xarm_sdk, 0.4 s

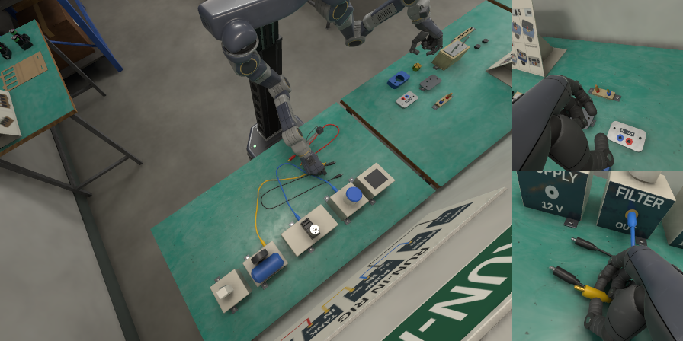R 486 -123 -2, 7 37 -93, 98 -18 0, 2, tips 18 34 106, 19 57 109, 6 43 72, -10 40 64, -21 39 57. L 408 443 229, 25 -27 -93, -73 -69 0, 14, tips 17 -26 107, 17 -67 108, 6 -43 74, -10 -40 66, -22 -39 59. Base. Camera 716 -514 1004, -37 13 -92, 57 81 -11
right.set_servo_cartesian([485.6, -123.0, -1.9, 179.8, -21.9, 79.4])
right.set_gripper_position(14)
right.move_thumb(18.0, 33.5, 105.6)
right.move_index(19.3, 57.0, 109.4)
right.move_middle(5.9, 43.3, 72.0)
right.move_ring(-9.8, 39.9, 64.0)
right.move_little(-21.0, 39.0, 57.3)
left.set_servo_cartesian([407.9, 442.8, 229.1, 179.8, -21.8, -46.5])
left.set_gripper_position(126)
left.move_thumb(17.2, -26.2, 106.5)
left.move_index(17.2, -67.5, 107.8)
left.move_middle(6.4, -43.5, 73.9)
left.move_ring(-10.0, -40.3, 65.8)
left.move_little(-21.6, -38.8, 59.5)
base.move(0.0, 0.0, 0.0)

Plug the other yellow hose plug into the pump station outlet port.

right.set_servo_cartesian([487.4, -122.8, -2.3, 179.8, -22.0, 79.3])
right.set_gripper_position(0)
right.move_thumb(18.6, 41.7, 102.4)
right.move_index(20.4, 46.1, 103.3)
right.move_middle(5.9, 43.3, 68.4)
right.move_ring(-9.7, 40.1, 59.4)
right.move_little(-20.0, 40.0, 54.3)
left.set_servo_cartesian([407.9, 443.0, 229.0, 179.8, -21.8, -46.6])
left.set_gripper_position(123)
left.move_thumb(17.1, -26.7, 106.4)
left.move_index(16.6, -67.6, 108.4)
left.move_middle(6.4, -43.3, 73.8)
left.move_ring(-10.0, -40.4, 65.5)
left.move_little(-21.1, -39.3, 59.1)
base.move(0.1, 0.0, 0.0)
